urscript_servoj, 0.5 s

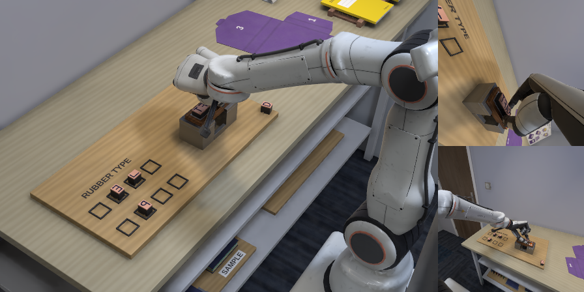R joints 6 -4 128 -84 33 35, 573 -189 112, 1 -64 -77, 100 -3 4, 7, tips 21 47 176, 22 87 178, 9 64 89, -14 61 80, -31 59 72. Torso joints 374. Base. Camera -112 888 1106, 39 -63 -67, -83 -55 4
servoj([0.0985, -0.0659, 2.2319, -1.4673, 0.5805, 0.6160])
rq_move(241)
set_thumb([0.021, 0.047, 0.176])
set_index([0.022, 0.087, 0.178])
set_middle([0.009, 0.064, 0.089])
set_ring([-0.014, 0.061, 0.080])
set_little([-0.031, 0.059, 0.072])
set_torso([0.374])
set_base([0.000, 0.000, 0.0000])

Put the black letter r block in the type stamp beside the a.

servoj([0.0986, -0.0673, 2.2337, -1.4650, 0.5781, 0.6157])
rq_move(236)
set_thumb([0.020, 0.044, 0.176])
set_index([0.021, 0.089, 0.178])
set_middle([0.009, 0.063, 0.090])
set_little([-0.030, 0.059, 0.073])
set_base([0.000, 0.000, 0.0001])
